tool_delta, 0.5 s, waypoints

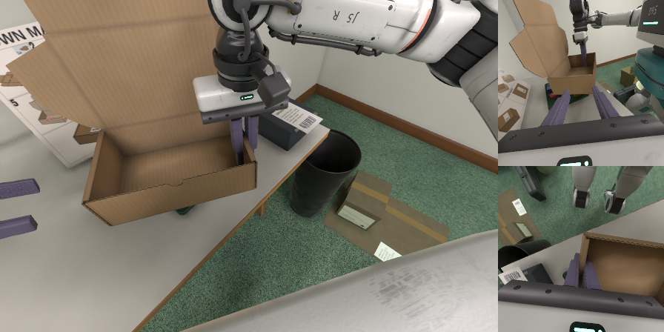R -8 315 268, 1 100 0, -96 1 -29, 9. L -313 263 137, 83 31 46, 49 0 -87, 56. Base. Head -16 52. Camera 1234, 0 79 62, 100 0 0

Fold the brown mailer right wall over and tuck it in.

R500500500499500500491 L500500500500500500500 B500500673
